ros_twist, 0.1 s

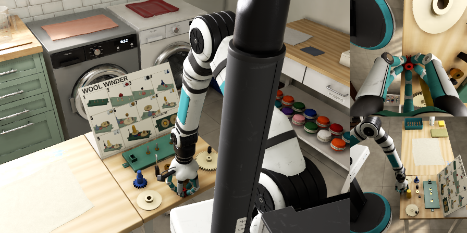R 475 81 25, 0 0 -100, 85 -52 0, 28, tips 0 -22 146, 21 -6 147, 13 17 147, -13 18 147, -21 -7 147. Base. Camera -314 341 960, 77 -23 -59, -28 -96 0

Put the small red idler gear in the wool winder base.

twist: {linear: {x: 0.000, y: 0.000, z: 0.000}, angular: {x: 0.00, y: 0.00, z: 0.00}}
gripper: {position: 0.025}
thumb: {thumb_x: 0.000, thumb_y: 0.011, thumb_z: -0.008}
index: {index_x: -0.023, index_y: 0.010, index_z: -0.001}
middle: {middle_x: -0.022, middle_y: -0.023, middle_z: -0.001}
ring: {ring_x: 0.012, ring_y: -0.023, ring_z: -0.002}
little: {little_x: 0.022, little_y: 0.010, little_z: -0.001}
cmd_vel: {linear: {x: 0.000, y: 0.000}, angular: {z: 0.00}}
